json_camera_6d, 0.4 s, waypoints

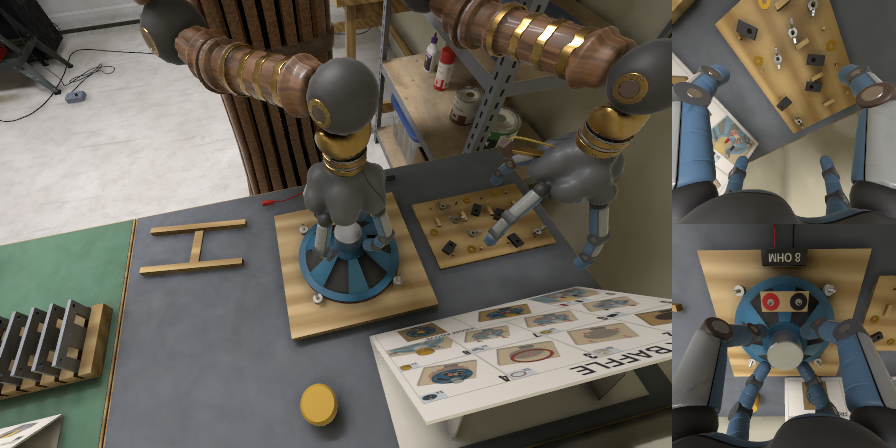R 20 14 603, 4 56 83, 84 43 -33, 70, tips 0 -44 179, 45 0 179, 0 45 179, -45 0 179. L 379 -15 616, 4 55 83, -44 -74 51, 192, tips 0 106 179, 106 0 179, 0 -106 179, -106 0 179. Base. Camera 621, -4 -56 -83
{"right": {"position": [0.020, 0.014, 0.603], "rotation": [0.542, -0.711, 0.448, 0.839, 0.431, -0.332], "gripper": 0.070, "thumb": [0.000, -0.044, 0.179], "index": [0.045, 0.000, 0.179], "middle": [0.000, 0.045, 0.179], "ring": [-0.045, 0.000, 0.179]}, "left": {"position": [0.379, -0.015, 0.616], "rotation": [-0.898, 0.385, -0.214, -0.438, -0.740, 0.510], "gripper": 0.192, "thumb": [0.000, 0.106, 0.179], "index": [0.106, 0.000, 0.179], "middle": [0.000, -0.106, 0.179], "ring": [-0.106, 0.000, 0.179]}, "base": [0.000, 0.000, 0.000]}

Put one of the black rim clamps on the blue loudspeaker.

{"right": {"position": [-0.035, -0.027, 0.561], "rotation": [0.713, -0.596, 0.368, 0.699, 0.567, -0.436], "gripper": 0.037, "thumb": [0.000, -0.026, 0.179], "index": [0.029, 0.000, 0.179], "middle": [0.000, 0.027, 0.179], "ring": [-0.027, 0.000, 0.179]}, "left": {"position": [0.379, -0.014, 0.618], "rotation": [-0.897, 0.387, -0.215, -0.441, -0.737, 0.513], "gripper": 0.182, "thumb": [0.000, 0.102, 0.179], "index": [0.098, 0.000, 0.179], "middle": [0.000, -0.099, 0.179], "ring": [-0.101, 0.000, 0.179]}, "base": [0.000, 0.000, 0.000]}
